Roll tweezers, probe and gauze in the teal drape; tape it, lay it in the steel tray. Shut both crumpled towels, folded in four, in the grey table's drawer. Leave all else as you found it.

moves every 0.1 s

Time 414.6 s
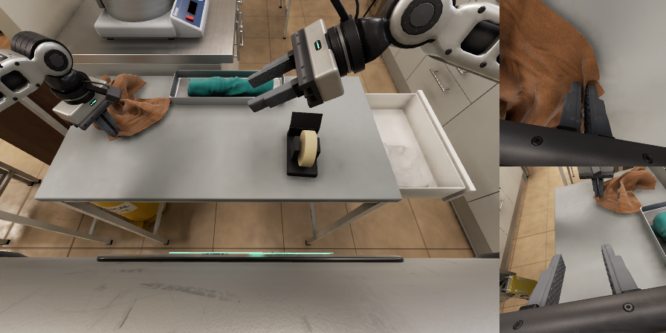C562 R501562311415553500500500600045e612541279 L411612329500600500463500407006e383550263 E500562

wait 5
L500506499
hold
hold
L500501500
L500500499
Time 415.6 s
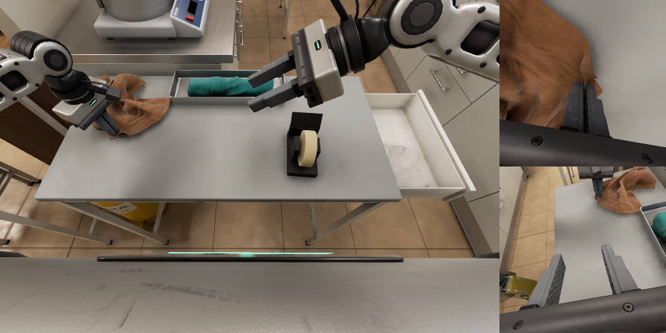C562 R501562311415553500500500600045e612541279 L411612329500600500463500407002e383550263 E500562

L499497499
L499491499
L499485500
L499481500
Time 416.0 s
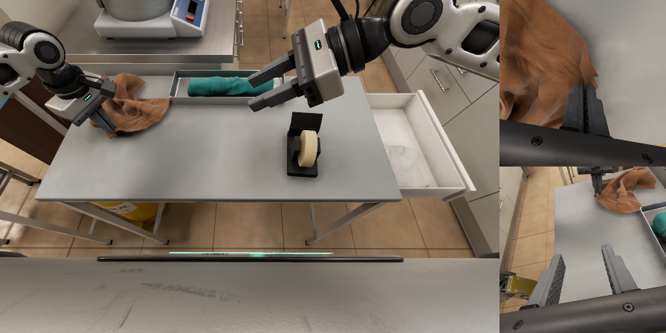C562 R501562311415553500500500600045e612541279 L411608329500600500463500407002e383549262 E500562

L499477500
L499473499
L499470499500499499500
L499469499500498498500
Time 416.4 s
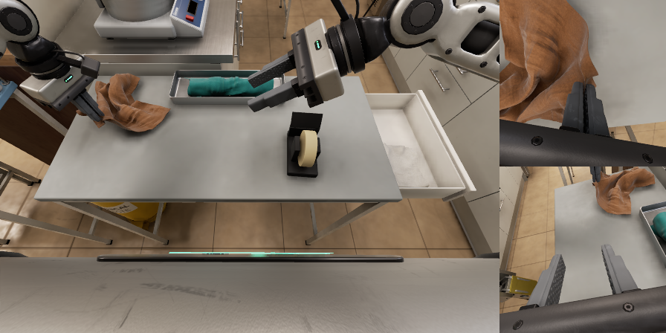C562 R501562311415553500500500600045e612541279 L411595328501600500464500407002e381545262 E500562

L500469499501496498500
L501468500501495499500
L501468499501495499500
L501468499502495498500
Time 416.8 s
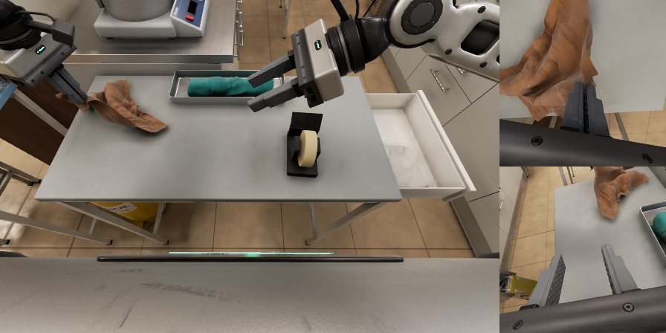C562 R501562311415553500500500600045e612541279 L411582328502600502470502405002e380541263 E500562

L500469499502495498500
L500469498501494498500
L501469498501494498500
L502469498501494498500e499486503
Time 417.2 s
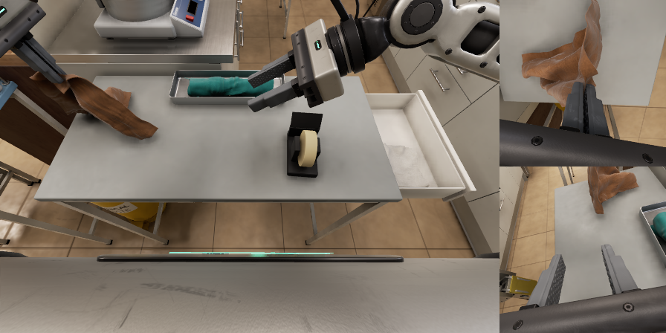C562 R501562311415553500500500600045e612541279 L411568327505600505479506402002e380538263 E500562

L503468498501493497500e498484501
L504468497501491497500e499484502
L506469496500491497500e499482502
L507469495500492497500e498480500
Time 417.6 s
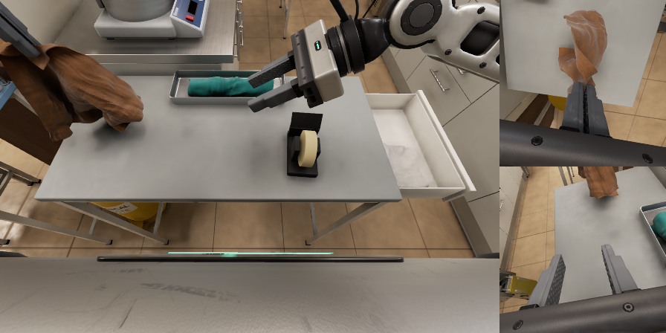C562 R501562311415553500500500600045e612541279 L413554326509599506491507401002e379530264 E500562

L508469495501492496500e499481500
Re500499500 L510470494501491496500e500482500
L511471494500491497500e501483501
L511472494500491497500e502484502
